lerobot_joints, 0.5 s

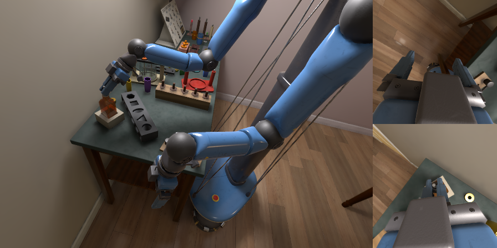R joints -2 17 88 14 -64 -21, 682 -145 939, 64 25 -73, 36 -93 0, 13. L joints 10 4 101 2 -91 -10, 511 281 865, 26 0 -97, 0 -100 0, 94. Torso joints 728. Base. Camera 552 532 1439, -26 -65 -71, -97 21 15
{"right_j1.pos": -2.0, "right_j2.pos": 17.3, "right_j3.pos": 87.5, "right_j4.pos": 14.4, "right_j5.pos": -63.7, "right_j6.pos": -20.6, "right_grip.pos": 14, "left_j1.pos": 9.9, "left_j2.pos": 4.1, "left_j3.pos": 101.3, "left_j4.pos": 2.4, "left_j5.pos": -90.5, "left_j6.pos": -9.6, "left_grip.pos": 100, "t1.pos": 727.6, "forward.pos": 0.0, "left.pos": 0.0, "turn_left.pos": 0.0}

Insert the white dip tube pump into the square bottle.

{"right_j1.pos": -1.8, "right_j2.pos": 17.3, "right_j3.pos": 87.4, "right_j4.pos": 14.9, "right_j5.pos": -63.6, "right_j6.pos": -20.6, "right_grip.pos": 31, "left_j1.pos": 9.9, "left_j2.pos": 4.1, "left_j3.pos": 101.3, "left_j4.pos": 2.4, "left_j5.pos": -90.5, "left_j6.pos": -9.6, "left_grip.pos": 100, "t1.pos": 727.5, "forward.pos": 0.0, "left.pos": 0.1, "turn_left.pos": 0.0}
